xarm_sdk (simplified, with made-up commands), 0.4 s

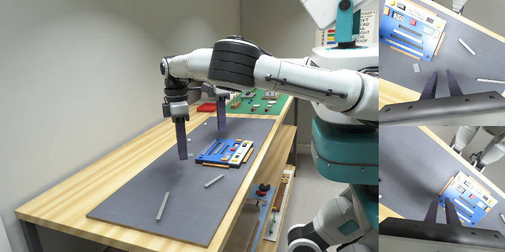R 437 -110 71, 0 1 -100, -33 95 1, 21. L 519 118 67, 0 0 -100, -39 92 0, 30. Base. Camera 258 874 408, 28 -91 -31, -96 -27 -8
right.set_servo_cartesian([436.9, -109.9, 70.7, 179.6, 0.0, -160.9])
right.set_gripper_position(138)
left.set_servo_cartesian([518.7, 118.0, 66.8, 179.8, -0.2, -157.0])
left.set_gripper_position(196)
base.move(0.0, 0.0, 0.0)

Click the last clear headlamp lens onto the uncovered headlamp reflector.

right.set_servo_cartesian([490.8, -213.5, 70.4, 180.3, 0.2, -131.1])
left.set_servo_cartesian([525.1, 72.2, 66.6, 180.0, -0.2, -157.0])
base.move(-0.2, -0.1, 0.0)
